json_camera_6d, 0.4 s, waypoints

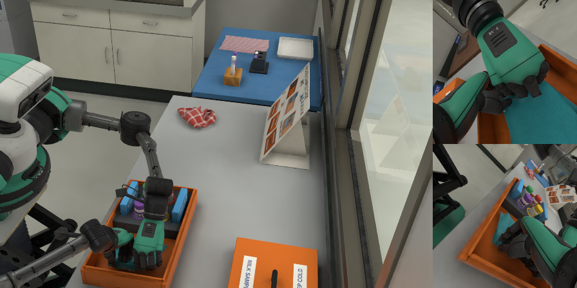R -282 322 1251, 0 84 55, 16 -54 83, 0, tips 15 36 126, 23 50 126, 3 52 126, -13 48 121, -28 49 109. L -202 331 1244, -7 83 56, 16 -54 83, 0, tips 18 -40 124, 21 -55 125, 4 -51 124, -13 -48 122, -28 -50 109. Base. Camera 1014, 4 -83 -55
{"right": {"position": [-0.282, 0.322, 1.251], "rotation": [-0.986, -0.092, 0.137, 0.164, -0.540, 0.825], "gripper": 0.000, "thumb": [0.015, 0.036, 0.126], "index": [0.023, 0.050, 0.126], "middle": [0.003, 0.052, 0.126], "ring": [-0.013, 0.048, 0.121], "little": [-0.028, 0.049, 0.109]}, "left": {"position": [-0.202, 0.331, 1.244], "rotation": [-0.984, -0.150, 0.095, 0.162, -0.541, 0.825], "gripper": 0.000, "thumb": [0.018, -0.040, 0.124], "index": [0.021, -0.055, 0.125], "middle": [0.004, -0.051, 0.124], "ring": [-0.013, -0.048, 0.122], "little": [-0.028, -0.050, 0.109]}, "base": [0.000, 0.000, 0.000]}

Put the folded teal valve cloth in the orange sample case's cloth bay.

{"right": {"position": [-0.283, 0.330, 1.252], "rotation": [-0.986, -0.097, 0.132, 0.164, -0.533, 0.830], "gripper": 0.000, "thumb": [0.017, 0.058, 0.118], "index": [0.020, 0.037, 0.121], "middle": [0.005, 0.044, 0.123], "ring": [-0.013, 0.047, 0.121], "little": [-0.028, 0.050, 0.109]}, "left": {"position": [-0.203, 0.339, 1.244], "rotation": [-0.985, -0.147, 0.095, 0.160, -0.540, 0.827], "gripper": 0.000, "thumb": [0.017, -0.056, 0.117], "index": [0.020, -0.046, 0.122], "middle": [0.005, -0.047, 0.123], "ring": [-0.013, -0.048, 0.122], "little": [-0.028, -0.050, 0.109]}, "base": [0.000, 0.000, 0.000]}
